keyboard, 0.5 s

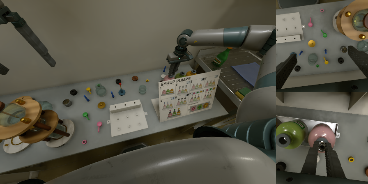R 254 524 532, 0 100 0, -98 0 -21, 17. L -354 208 247, 0 100 0, -97 0 -26, 128. Base. Head -15 55. Camera 1488, 0 82 57, 100 0 0

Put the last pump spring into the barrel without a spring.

R> d1 s1 x5
